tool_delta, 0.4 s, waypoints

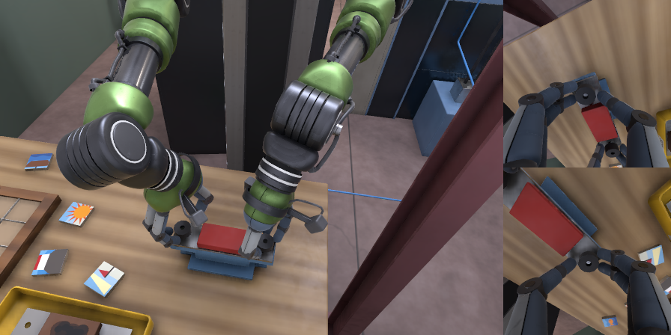R -102 481 305, 0 100 0, -76 0 -66, 31, tips 0 -25 145, 12 23 146, -12 23 146. L 39 481 278, 0 100 0, -60 0 -80, 29, tips 0 24 145, 12 -22 146, -12 -23 147. Base. Camera 558, 3 73 68, 100 -4 0

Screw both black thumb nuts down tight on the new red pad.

R500501500500500502488t500507500i500494500m500494500 L501499500500500502492t500496499i500503500m500504499 B500500500
